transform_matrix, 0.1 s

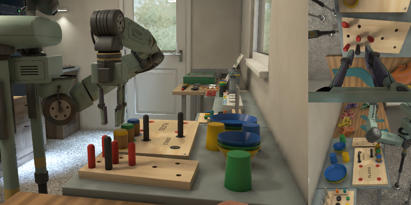R 428 -259 159, 0 1 -100, 96 -26 0, 30. Base. Camera 501 -1106 351, 5 98 -18, 100 -5 -1
matrix: 0.264 0.964 0.004 0.428 0.964 -0.264 0.008 -0.259 0.009 0.002 -1.000 0.159; gripper: 0.030
base: 0.000 0.000 0.000

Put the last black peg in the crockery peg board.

matrix: 0.263 0.965 0.000 0.416 0.965 -0.263 0.002 -0.274 0.002 0.000 -1.000 0.152
